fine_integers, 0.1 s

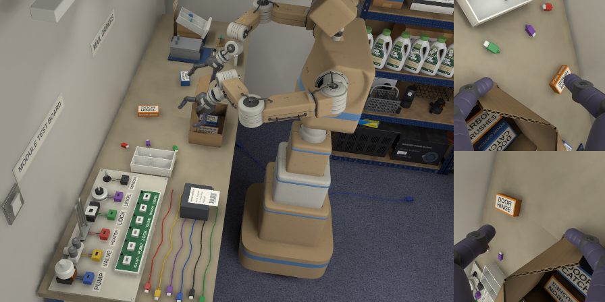R 568 -134 188, 65 6 -75, -70 -34 -63, 80, tips 0 -47 146, 0 49 146. L 565 142 187, 65 -5 -76, 70 -34 62, 80, tips 0 48 146, 0 -49 146. Base. Camera 330 1589 1428, 3 -71 -70, -99 -12 8
56772,-13362,18775,-21367,14572,-7473,7972,0,-4716,14635,0,4916,14642,56476,14245,18690,21411,14674,7471,8040,0,4758,14621,0,-4942,14642,0,0,0

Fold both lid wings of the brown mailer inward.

55876,-12485,18618,-20958,15390,-7713,7632,0,-4735,14634,0,4555,14647,55568,13291,18532,20915,15477,7677,7608,0,4755,14618,0,-4479,14713,2,0,0
